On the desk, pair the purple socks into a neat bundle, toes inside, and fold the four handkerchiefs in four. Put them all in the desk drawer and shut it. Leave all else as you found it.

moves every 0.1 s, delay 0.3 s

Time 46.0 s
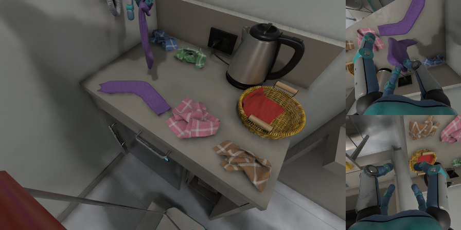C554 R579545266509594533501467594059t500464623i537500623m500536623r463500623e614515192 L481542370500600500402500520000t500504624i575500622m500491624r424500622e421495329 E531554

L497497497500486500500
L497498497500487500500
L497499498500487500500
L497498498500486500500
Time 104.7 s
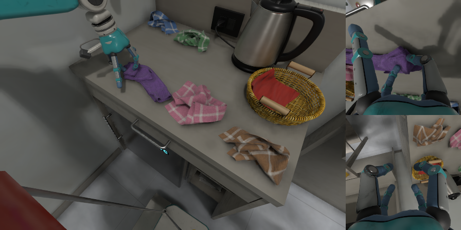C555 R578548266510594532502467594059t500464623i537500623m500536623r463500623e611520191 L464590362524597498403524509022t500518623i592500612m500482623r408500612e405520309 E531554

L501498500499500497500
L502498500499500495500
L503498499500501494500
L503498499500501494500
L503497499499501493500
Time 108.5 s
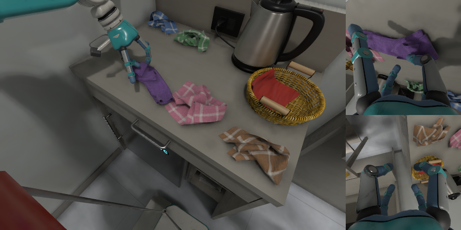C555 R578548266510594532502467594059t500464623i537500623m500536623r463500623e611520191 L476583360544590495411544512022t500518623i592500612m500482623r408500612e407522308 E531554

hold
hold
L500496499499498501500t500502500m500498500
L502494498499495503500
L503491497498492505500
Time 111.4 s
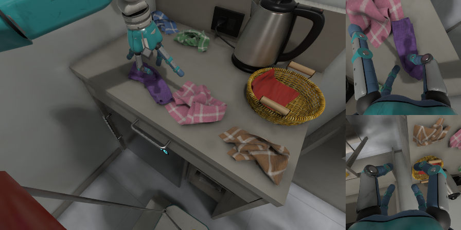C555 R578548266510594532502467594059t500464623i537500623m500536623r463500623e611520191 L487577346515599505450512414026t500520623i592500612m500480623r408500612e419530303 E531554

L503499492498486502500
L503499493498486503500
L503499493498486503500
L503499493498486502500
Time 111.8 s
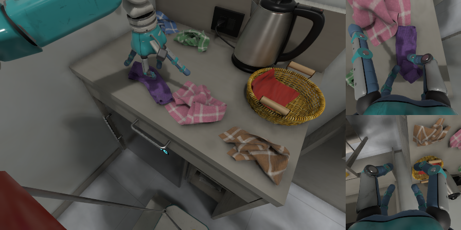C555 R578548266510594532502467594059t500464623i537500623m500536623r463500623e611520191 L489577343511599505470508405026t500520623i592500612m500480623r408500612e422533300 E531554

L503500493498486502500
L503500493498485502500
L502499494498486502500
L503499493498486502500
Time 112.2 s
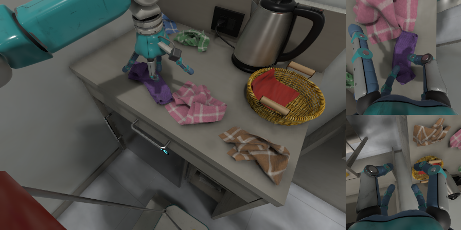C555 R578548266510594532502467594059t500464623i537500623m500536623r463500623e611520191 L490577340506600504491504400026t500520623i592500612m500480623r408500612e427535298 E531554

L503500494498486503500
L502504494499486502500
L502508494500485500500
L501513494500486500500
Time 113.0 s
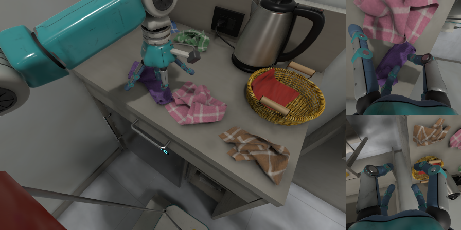C555 R578548266510594532502467594059t500464623i537500623m500536623r463500623e611520191 L492582334500600500535500406026t500520623i592500612m500480623r408500612e434539291 E531554

hold
hold
hold
hold
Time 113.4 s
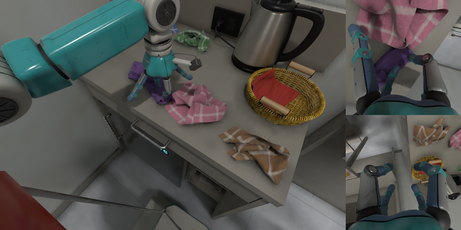C555 R578548266510594532502467594059t500464623i537500623m500536623r463500623e611520191 L492587333500600500545500411026t500520623i592500612m500480623r408500612e435540289 E531554

L500501500
L500503500
L500504500
L499506501
L499507501
L499506500
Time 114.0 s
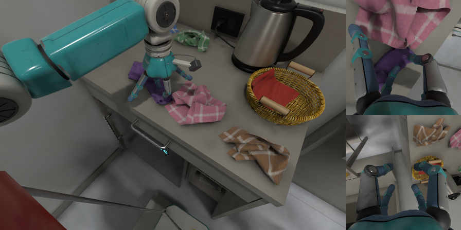C555 R578548266510594532502467594059t500464623i537500623m500536623r463500623e611520191 L492588334500600500544500410026t500520623i592500612m500480623r408500612e435540289 E531554

L499505500
L500504500
L500501500
hold
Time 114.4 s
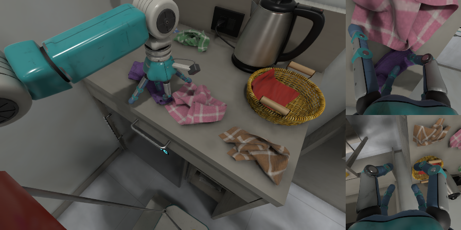C555 R578548266510594532502467594059t500464623i537500623m500536623r463500623e611520191 L492591334500600500544500410026t500520623i592500612m500480623r408500612e435540288 E531554

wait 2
L500500500
L500501500
L500502499
L500502499
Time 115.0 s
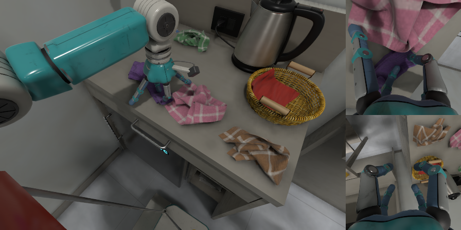C555 R578548266510594532502467594059t500464623i537500623m500536623r463500623e611520191 L492592334500600500544500410026t500520623i592500612m500480623r408500612e435540288 E531554

L499502500
L499502500
L500502499
L500502499
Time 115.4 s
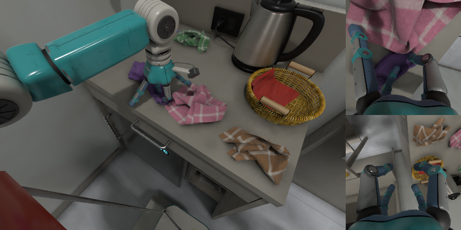C555 R578548266510594532502467594059t500464623i537500623m500536623r463500623e611520191 L492593334500600500544500410026t500520623i592500612m500480623r408500612e436540288 E531554

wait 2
Lm500498501
hold
Lt500501501m500498502
Lt500502501
Lt500499500i503500497m500501501r497500497
Lt500495500m500504500
Lt500494499m500507497
Lt500493499i504500497m500507497
Lt500493498m500506497
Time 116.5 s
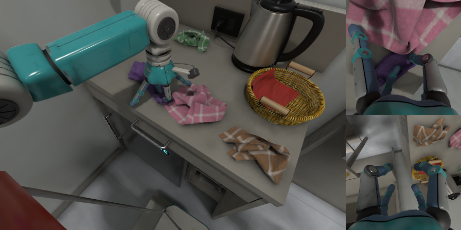C555 R578548266510594533502467594059t500464623i537500623m500536623r463500623e612520191 L492594335500600500544500410024t500519623i592500612m500482623r408500612e436540288 E531554

Lt500493498m500506497
Lt500493498m500506497
Lt500493497m500506497
Lt500492497
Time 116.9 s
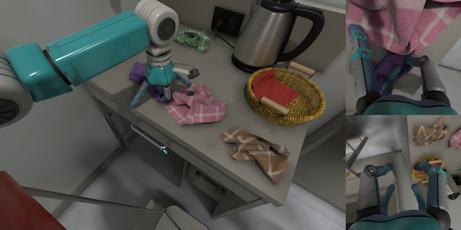C555 R578548266510594532502467594059t500464623i537500623m500536623r463500623e611520191 L492594334500600500544500410009t500511622i593500612m500489620r408500612e436540288 E531554

Lt500492496
Lt500492496
Lt500491495
Lm500506497
L500499500t500491495
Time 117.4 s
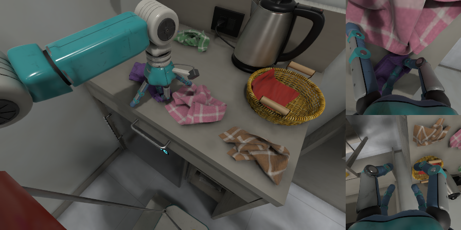C555 R578548266510594533502467594059t500464623i537500623m500536623r463500623e611520191 L492594334500600500544500410002t500505620i594500610m500489620r408500612e436540288 E531554

L500498500t500491495m500506497
L499496500t500491494
L499494501t500490494m500506497
L499492501
L499490502m500506497
L498489502
L498489503500499500500m500506497
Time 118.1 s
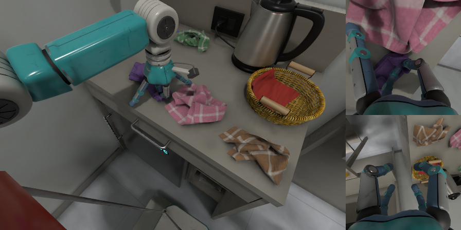C555 R578548266510594532502467594059t500464623i537500623m500536623r463500623e611520191 L492593334500600500544500410002t500502619i594500610m500487621r408500612e436540288 E531554

L498490504499499499500
L498490504498498499500
L498490504497498499500
L497491505497497498500
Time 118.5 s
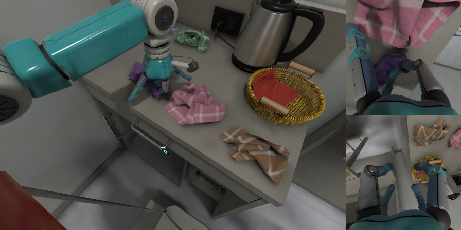C555 R578548266510594532502467594059t500464623i537500623m500536623r463500623e611520191 L491589335500600500545500411001t500500619i594500610m500485621r408500612e435539289 E531554

L496492505497497498500
L496491506497497498500
L496491506497497498500
L496492506497497498500
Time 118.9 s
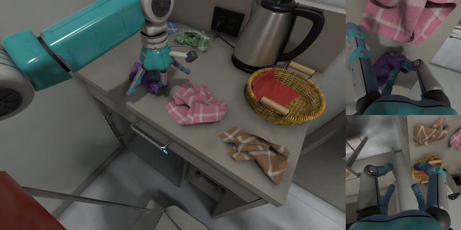C555 R578548266510594532502467594059t500464623i537500623m500536623r463500623e611520191 L491586337502600497547496412001t500499618i594500610m500485621r408500612e435539291 E531554

L496493507497497499500
L496495506497498499500
L496496504498498499500
hold
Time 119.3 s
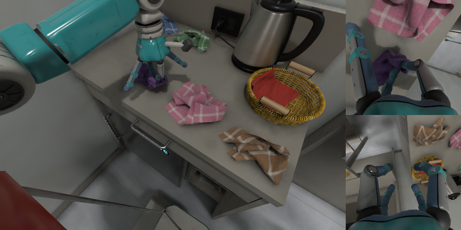C555 R578548266510594532502467594059t500464623i537500623m500536623r463500623e611520191 L489582340506599492551490415001t500499618i594500610m500485621r408500612e435538293 E531554

L499498501
L500498500
hold
hold
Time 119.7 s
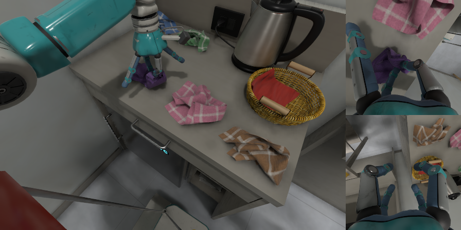C555 R578548266510594532502467594059t500464623i537500623m500536623r463500623e611520191 L488581342507599489554486417001t500499618i594500610m500485621r408500612e435537294 E531554

hold
L499497501499499499500
L498495503498498499500
L497493505498498498500
L496492506497497498500
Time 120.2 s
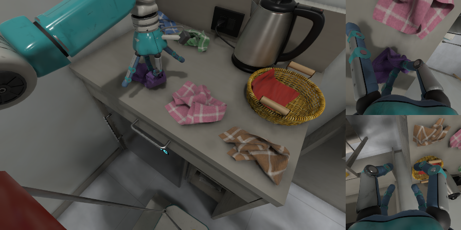C555 R578548266510594532502467594059t500464623i537500623m500536623r463500623e611520191 L488581342507599489554487417001t500499618i594500610m500485621r408500612e435537295 E531554

L495492506497496498500
L495492507497496497500
L495493508496496497500
L495494508496495497500
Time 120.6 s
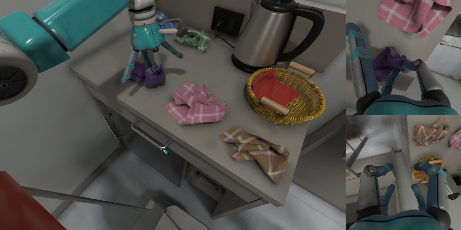C555 R578548266510594532502467594059t500464623i537500623m500536623r463500623e611520191 L487578344511598485556482419001t500499618i594500610m500485621r408500612e435536296 E531554

L495496507497496497500
L494497507497496498500
L493499508496496497500
L493500508496497497500
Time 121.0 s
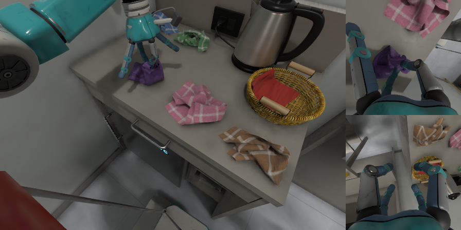C555 R578548266510594532502467594059t500464623i537500623m500536623r463500623e611520191 L485576348516597481561475425001t500499618i594500610m500485621r408500612e435535299 E531554

L493501508497497497500
L493502508497497497500
L492503508497497497500
L493503508497497496500
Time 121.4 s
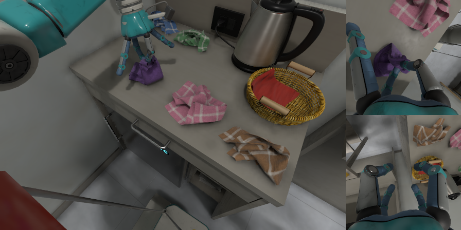C555 R578548266510594532502467594059t500464623i537500623m500536623r463500623e611520191 L482575351521595476563468430001t500499618i594500610m500485621r408500612e435533301 E531554

L493504508497497496500
L493504507497497497500
L494504507497498497500
L494504506497498497500
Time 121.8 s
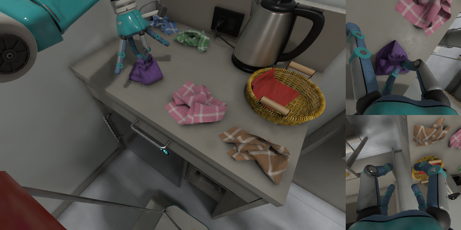C555 R578548266510594532502467594059t500464623i537500623m500536623r463500623e611520191 L479577355527592473565461434001t500499618i594500610m500485621r408500612e434532303 E531554

L494505505497498497500
L494506505498499498500
L495507505498499498500
L495507505498499497500
